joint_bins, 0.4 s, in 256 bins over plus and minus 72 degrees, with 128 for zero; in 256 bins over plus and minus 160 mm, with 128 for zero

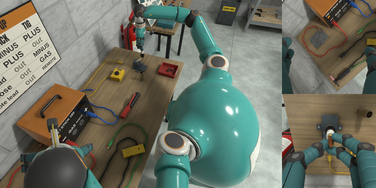R joints 115 76 -79 83 -75 97 108, 547 -322 182, -1 0 -100, -26 96 0, 0, tips 0 -7 145, 12 12 147, -12 1 144. L joints 107 138 -39 108 -52 95 -115, 297 446 423, 60 -10 -80, -55 -77 -31, 126, tips 0 75 145, 12 -74 147, -12 -74 147. Torso joints 425. Base. Camera 31 453 840, 36 -52 -78, -84 -54 -3

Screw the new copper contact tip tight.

127 128 129 128 128 128 118 19 128 119 129 128 136 129 128 136 129 128 128 128 128 128 128 128 255 128 128 128 128 128 128 128 128 128 128 128 128 128
